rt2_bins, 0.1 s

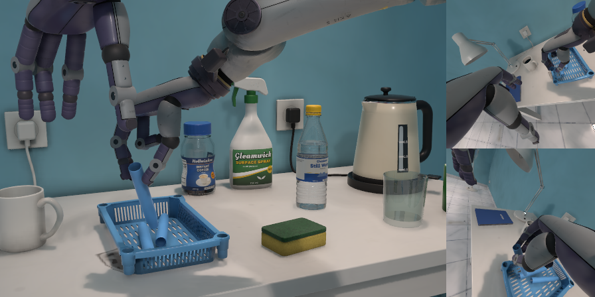R 682 186 158, 3 27 -96, 85 51 17, 13, tips 17 36 136, 24 66 137, 5 65 137, -11 28 71. L 553 309 261, 0 0 -100, -99 -12 0, 106, tips 17 12 136, 28 -115 137, 5 -116 138, -18 -116 134. Camera 105 503 310, 76 -62 -18, -63 -77 -1

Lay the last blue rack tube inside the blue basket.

0 128 125 125 116 121 135 255 128 128 128 128 128 128 128 128 128 128 128 128 128 128 128 128 128 128 0 128 128 128 128 128 128 128 128 128 128 128 128
